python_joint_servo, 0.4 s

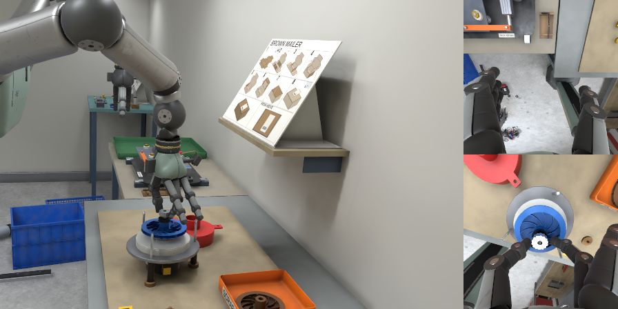R joints 116 41 -127 112 -65 10 -143, 495 -238 172, 0 0 -100, 50 -87 0, 29, tips 0 -24 145, 23 102 130, 0 23 147, -23 102 129. L joints -8 132 7 126 -60 30 -130, 398 391 312, 0 0 -100, 0 -100 0, 126, tips 0 76 145, 23 -74 147, 0 -74 147, -23 -74 147. Torso joints 824. Base. Camera 372 -1280 572, 25 94 -23, 97 -24 8
right.servo_j([2.017, 0.719, -2.214, 1.950, -1.138, 0.182, -2.497])
right.gripper.move(0.029)
right.move_thumb(0.000, -0.024, 0.145)
right.move_index(0.023, 0.102, 0.130)
right.move_middle(0.000, 0.023, 0.147)
right.move_ring(-0.023, 0.102, 0.129)
left.servo_j([-0.139, 2.300, 0.128, 2.204, -1.052, 0.531, -2.262])
left.gripper.move(0.126)
left.move_thumb(0.000, 0.076, 0.145)
left.move_index(0.023, -0.074, 0.147)
left.move_middle(0.000, -0.074, 0.147)
left.move_ring(-0.023, -0.074, 0.147)
torso.move(0.824)
base.move(0.000, 0.000, 0.000)

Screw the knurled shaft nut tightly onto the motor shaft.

right.servo_j([2.019, 0.721, -2.217, 1.953, -1.135, 0.179, -2.530])
right.gripper.move(0.023)
right.move_thumb(0.000, -0.020, 0.145)
right.move_middle(0.000, 0.019, 0.147)
right.move_ring(-0.023, 0.102, 0.130)
